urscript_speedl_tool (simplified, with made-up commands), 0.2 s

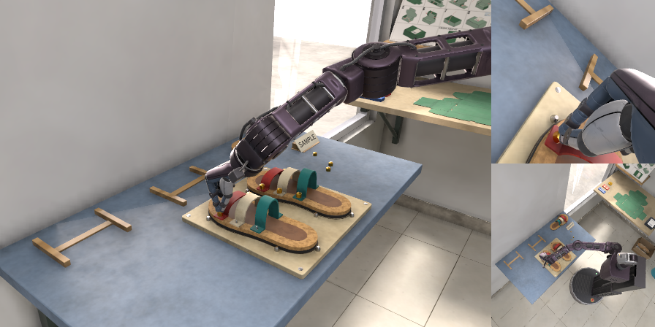R -44 461 742, -2 100 1, -79 -2 61, 0, tips 11 37 104, 15 42 105, 5 37 59, -8 34 53, -17 33 48. Base. Camera 513, 1 44 90, 100 -2 0

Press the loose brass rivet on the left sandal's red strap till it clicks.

speedl(in_tool([-0.002, -0.006, 0.034, 0.00, 0.00, 0.00]), a=5)
rq_move(255)
set_thumb([-0.003, -0.011, 0.011])
set_index([-0.004, 0.012, 0.011])
set_middle([0.000, 0.000, -0.006])
set_ring([0.000, 0.000, -0.006])
set_little([0.001, 0.000, -0.007])
set_base([0.000, 0.000, 0.00])
